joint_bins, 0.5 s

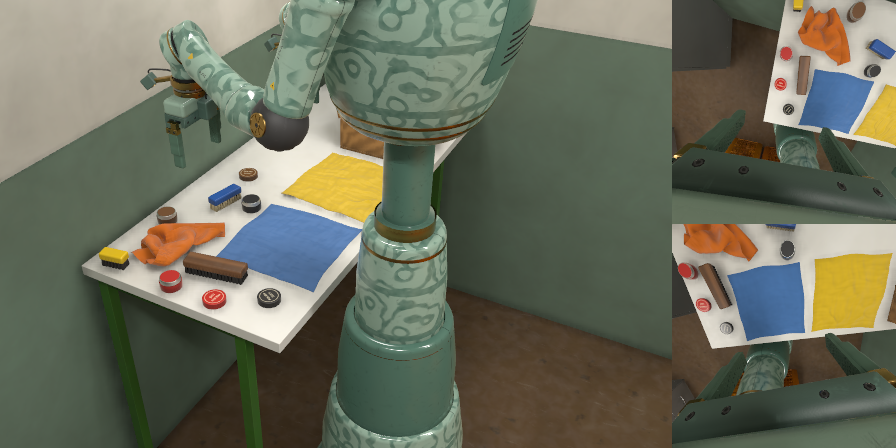R joints 0 2 -21 101 45 -125 59, 317 -138 352, 0 0 -100, 11 -99 0, 110. L joints 12 8 -22 96 59 -130 70, 376 167 382, 0 0 -100, 0 -100 0, 103. Torso joints 768. Base. Camera -463 1141 1075, 39 -72 -57, -88 -48 0

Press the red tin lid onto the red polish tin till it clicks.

132 137 110 134 142 120 87 223 127 130 129 129 129 129 127 223 128 128 128 128
